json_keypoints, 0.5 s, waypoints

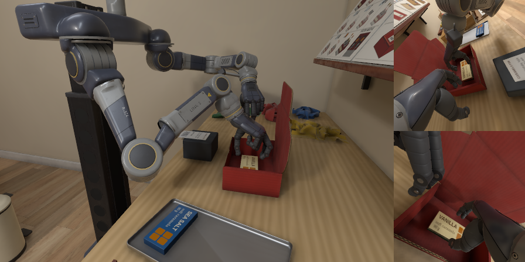R 509 -55 71, 0 0 -100, 100 3 0, 60, tips 15 9 124, 24 83 125, 7 83 125, -10 43 56, -22 41 51. L 479 100 135, 0 1 -100, -33 94 0, 59, tips 15 -10 124, 23 -84 125, 6 -84 125, -9 -41 66, -21 -39 60. Base. Camera 525 -714 378, -27 90 -34, 96 28 -1
{"right": {"points": [508.6, -55.4, 191.2, 468.9, -56.4, 71.2, 548.4, -53.9, 71.2], "thumb": [15.2, 8.6, 124.3], "index": [24.2, 83.2, 125.4], "middle": [6.8, 83.3, 125.3], "ring": [-9.7, 42.6, 56.4], "little": [-22.2, 40.7, 50.9]}, "left": {"points": [478.7, 99.0, 255.0, 466.0, 137.0, 135.1, 492.0, 62.3, 134.8], "thumb": [14.9, -9.8, 123.9], "index": [23.3, -83.7, 125.2], "middle": [6.1, -84.1, 125.3], "ring": [-9.5, -40.5, 65.7], "little": [-21.1, -39.4, 60.0]}, "base": [0.0, 0.0, 0.000]}

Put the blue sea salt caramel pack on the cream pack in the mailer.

{"right": {"points": [500.9, -139.6, 242.7, 460.6, -140.8, 122.8, 540.9, -138.1, 122.7], "thumb": [15.3, 9.0, 124.3], "index": [24.3, 83.7, 125.4], "middle": [6.8, 83.8, 125.3], "ring": [-9.6, 40.8, 64.1], "little": [-21.5, 38.8, 58.4]}, "left": {"points": [478.6, 98.1, 255.1, 465.9, 136.2, 135.3, 492.0, 61.3, 134.9], "thumb": [15.2, -11.4, 124.3], "index": [23.3, -83.8, 125.2], "middle": [6.8, -84.1, 125.0], "ring": [-9.5, -40.5, 64.7], "little": [-20.9, -39.4, 60.1]}, "base": [0.0, 0.0, -0.001]}
